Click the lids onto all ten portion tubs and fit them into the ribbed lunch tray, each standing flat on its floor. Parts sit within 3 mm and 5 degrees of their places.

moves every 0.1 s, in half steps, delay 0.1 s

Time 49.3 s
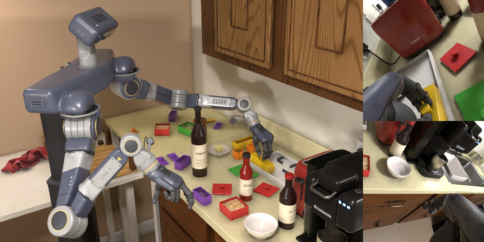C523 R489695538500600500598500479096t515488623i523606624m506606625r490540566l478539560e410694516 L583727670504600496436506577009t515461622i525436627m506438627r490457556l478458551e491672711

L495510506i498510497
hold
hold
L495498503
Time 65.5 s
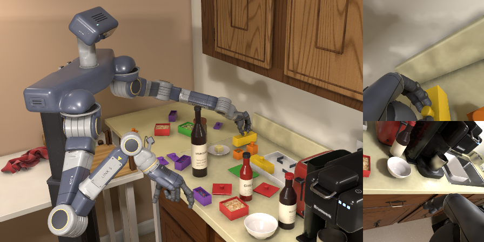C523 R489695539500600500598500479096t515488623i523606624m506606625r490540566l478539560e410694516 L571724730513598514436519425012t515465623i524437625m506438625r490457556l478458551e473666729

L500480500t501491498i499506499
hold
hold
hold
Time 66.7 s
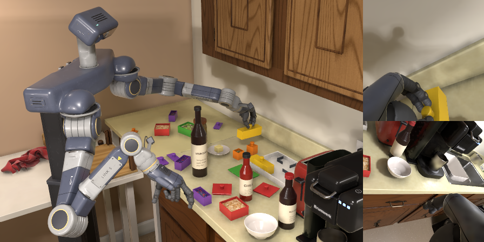C523 R489695539500600500598500479096t515488623i523606624m506606625r490540566l478539560e410694516 L577710719515598514435520427012t515465624i524437626m506438625r490457556l478458551e479660728

L546492419502502497500e562494450
L547502417501502496500
L546508419501502496500
L539510431
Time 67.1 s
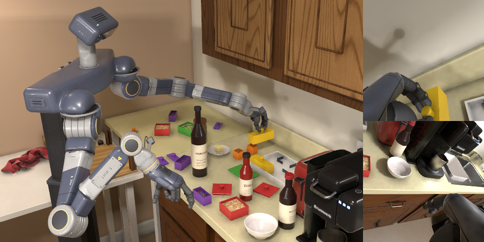C523 R489695539500600500598500479096t515488623i523606624m506606625r490540566l478539560e410694516 L588709701517598514434522428012t515465624i524437626m506438625r490457556l478458551e492659718

L528510445501502498500
L518514464t500490496m500503499
L509514479
L502508491500500497500
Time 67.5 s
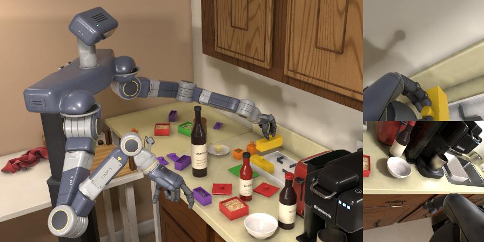C523 R489695539500600500598500479096t515488623i523606624m506606625r490540566l478539560e410694516 L594713690518597515434523429012t515465624i524437626m506438625r490457556l478458551e500661707

hold
hold
hold
hold
L500498497500498497500
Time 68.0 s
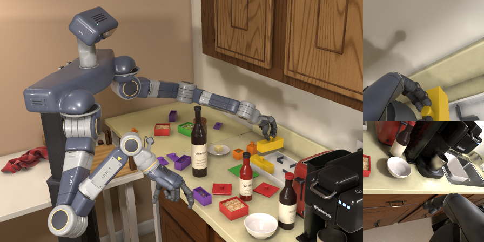C523 R489695539500600500598500479096t515488623i523606624m506606625r490540566l478539560e410694516 L594714689519597515434523429012t515465623i524437626m506438625r490457556l478458551e500661706

L502502497501494496500
L502510497501494496500e508498486
L500518497
L498520499
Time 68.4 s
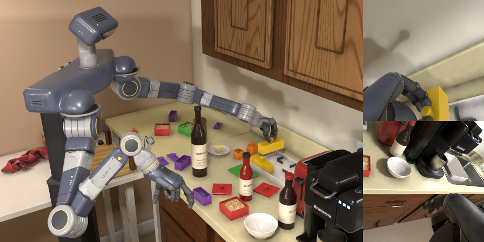C523 R489695539500600500598500479096t515488623i523606624m506606625r490540566l478539560e410694516 L595715689521597516437525427012t515465623i524437626m506438625r490457556l478458551e501661704

L496522499
L494524501t502491497i499506498
L494526501
L496520499
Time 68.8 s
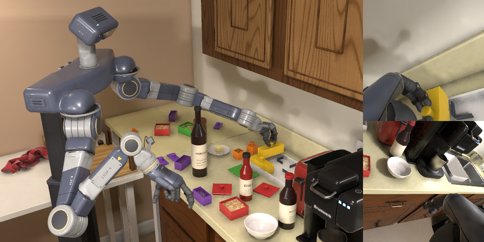C523 R489695539500600500598500479096t515488623i523606624m506606625r490540566l478539560e410694516 L595721689521597516437525427012t515465623i524437626m506438625r490457556l478458551e501664703

L496514499
L496508499
L496504502
L496502505
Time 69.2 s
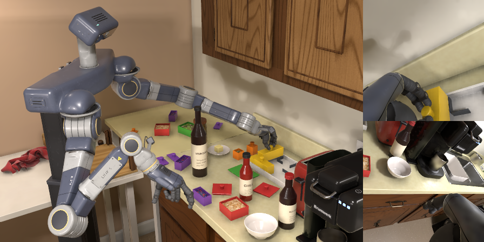C523 R489695539500600500598500479096t515488623i523606624m506606625r490540566l478539560e410694516 L595725688521597516437525427012t515465623i524437626m507438625r490457556l478458551e501666702

L497502508
L501504506
L500506503
L500506500
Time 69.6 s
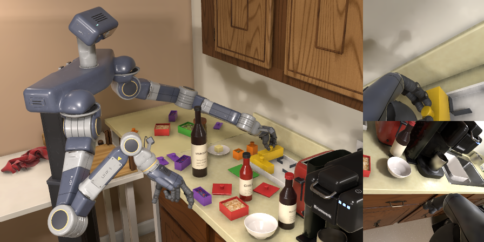C523 R489695539500600500598500479096t515488623i523606624m506606625r490540566l478539560e410694516 L595726690521597516437525427012t515465623i524437625m507438625r490457556l478458551e501666702

L500506497
L500506497
L498504499
L497504500
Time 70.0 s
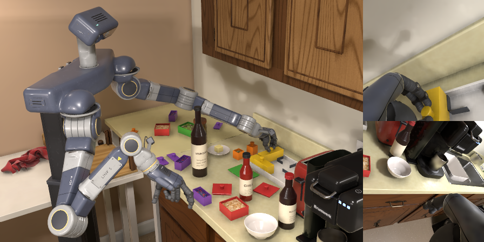C523 R489695539500600500598500479096t515488623i523606624m506606625r490540566l478539560e410694516 L595728689521597516437525427012t515465623i524438625m506438625r490457556l478458551e501667701

L497506500
hold
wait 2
Rt500508501i500489501m500492500 L499502502t501495499i500503499m500502500
Rt500512501i500485501m500488500 Lt500501500i500501500m500501500
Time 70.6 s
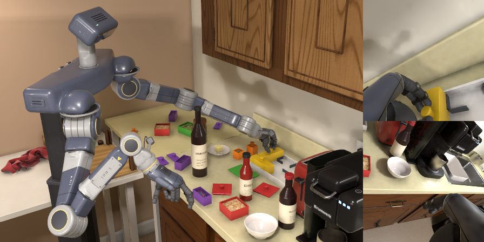C523 R489695539500600500598500479096t515488623i523606624m506606625r490540566l478539560e410694516 L595729689521597516437525427012t515465623i524437625m506438625r490457556l478458551e501668701

Rt500512501i501487500m500488500 Lt500502500i500498500m500499500
Rt500512500i501489500m500488500 Lt500503500i500497500m500497500
Rt500513500i500488500m500488500
Rt500512500i500488500m500488500 Li500499500
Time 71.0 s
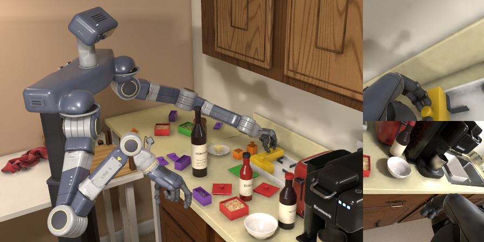C523 R489695539500600500598500479073t515502624i524588625m506592625r490540566l478539560e410694516 L595729689521597516437525427015t515466623i524436625m506436625r490457556l478458551e501668701

Rt500512500i500488500m500488500
Rt500511500i500488500m500488500
Rt500510500i500495500m500488500 Lt501503501
Rt500508500i500496500m500495500
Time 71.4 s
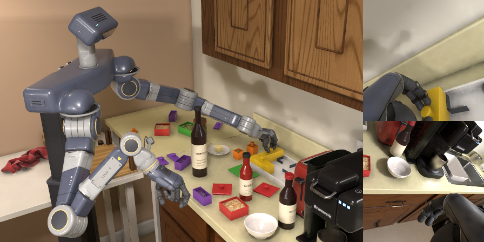C523 R489695539500600500598500479042t515517624i524572625m506576625r490540566l478539560e410694516 L595729689521597516437525427016t514466623i524434626m507435626r490457556l478458551e501668701

Rt500503500m500496500 Lt501504501
Rt500499500i500499500m500499500
Rt500504499i500496499m500496499r500500499l500501499
Rt500502500i500499500m500499500r500500499l500501500 Lt501504502
R501504506500498500500t500504499i500498499m500498499 L498496499
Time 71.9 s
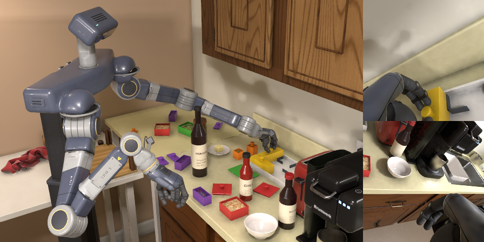C523 R489695539500600500598500479029t515524624i524568625m506568625r490540566l478539560e410694516 L595729690521597516437525427017t515467623i524434626m507435626r490457556l478458551e501668701

R506510515500494500500t500499500i500502500m500501500r500500501 L497486498t501505502
R512518527500490500500t500499500 L497472500e504482508
R516526541500486500500 L496458502t500501500r500500503l500501503
R518534555500480500500 L491440505r500501504
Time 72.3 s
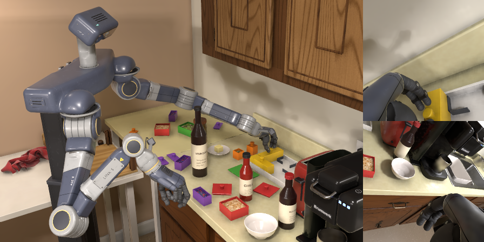C523 R490698542500600500599500483027t515526624i524568625m506568625r490540566l478540560e411695517 L595726689521597516437525427021t516471625i524434626m507435626r490457556l478458551e501666702

R521538570501476498500 L482420514499502502500r500502507l501502506
R521538580500476497500 L468410521498504503500l501500503e483464548
R519534586500476497500e531508509 L457412525496504505500t499501500r500499503l500499503e475462554
R511532590500476500500 L447420525495506506500r500500502l500500502e468470554
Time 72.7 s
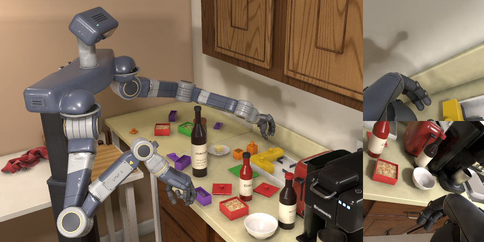C523 R496706556500600500600500500028t515525624i524569625m506568625r490540567l478540560e415699521 L592710692520597515436524428021t515471625i524434626m507435626r490459563l478460556e498660710

R504530589500476500500 L440428522497506508500r500500502l500500502e466472550
R494526592501476498500 L436438516497504508500e465476544
R486524593501478498500 L435448508495504506500r500501501l501500501e470480535
R480522591501480498500 L430456501495504506500e466486534
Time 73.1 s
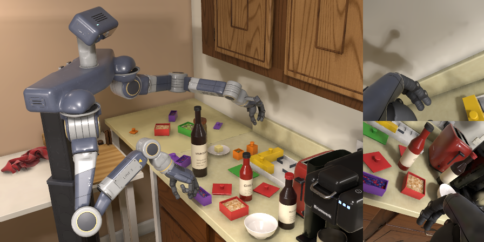C523 R497713577500600500598500519028t515525624i524569625m506568625r490540567l478540560e423701524 L579694696516598511432519430022t515472625i524434626m507435626r490459565l478460558e490653721

R474522591500482500500 L423460498497504508500e465488531
R468520592500482500500 L414462499497504508500l500501501e460490532
R466518592501482498500 L409462500497504508500e457488532
R466516592501484498500 L406462503497504508500e457486529
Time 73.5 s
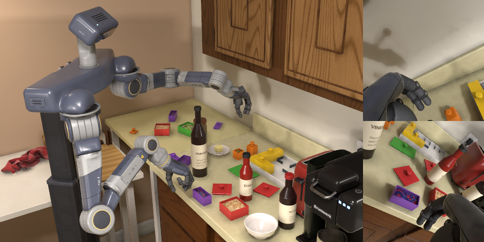C523 R492718598500600499594500533028t515525624i524569625m506568625r490540567l478540560e429704531 L563685696512599508429514431022t515472625i524434626m507435626r490460566l479460559e482651729

R468514592500484500500 L408462507495504509500e451490530
R472514595502484501500 L410462508495506509500e448492528
R473512596503484500500e538504552 L410460511495506506500e439474529
R476512596501486498500e558496546 L410460511497506508500e426442533
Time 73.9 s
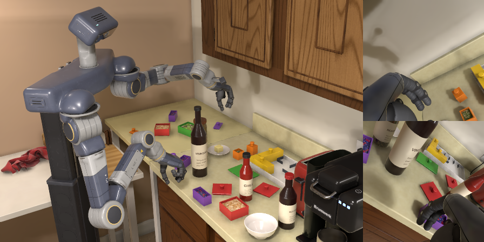C523 R485721619500600500589501545028t515525624i524569625m506568625r490540567l478540560e434708544 L542676698508600505426509434022t515472625i524434626m507435626r490460566l478461560e470648736

R480510596501486498500e573486547 L410458511495508509500e419436528
R485508597501486498500 L417462511495508509500e426464520
R489506598503486500500 L431466510497508508500e439488513
R492504601503486500500 L447474506496506505500e454496507
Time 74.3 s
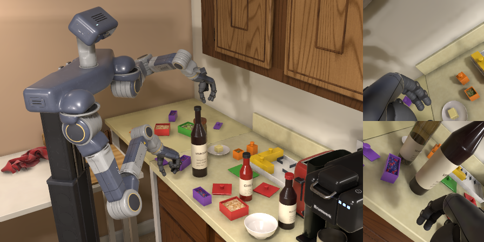C523 R481724640500600499584500554028t515525624i524569625m506568625r490540567l478540560e449706555 L523668701503600502422503438022t515472625i524434626m507435626r490460566l478461560e453638742

R497504602503486500500 L462482503498504503500
R499504601503486500500 L478488503
R501502600501488498500 L490492500499502502500
R504502599501488498500
